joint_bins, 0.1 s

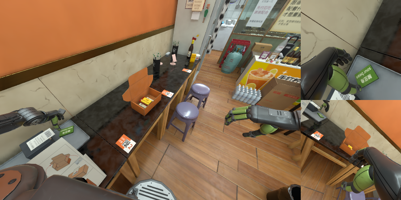R joints 63 89 -57 120 127 -54 -45, 373 -259 301, 11 24 -96, 39 88 27, 56, tips 15 12 125, 21 82 125, 4 82 125, -12 83 121, -28 85 109. L joints 65 103 -98 96 50 -34 59, 310 656 99, -7 8 -99, -78 -62 0, 71, tips 15 -4 124, 21 -90 125, 4 -90 126, -13 -90 122, -27 -88 109. Torso joints 434. Base. Camera 100 20 647, 70 17 -70, 23 -97 0

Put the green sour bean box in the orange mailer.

128 128 128 128 128 128 128 148 128 128 128 128 128 128 128 128 128 128 128 128 128 128 128 126 122 120 123 116 134 143 189 128 128 128 128 128 128 128 128 128 128 128 128 128 128 128 128 128 128 128
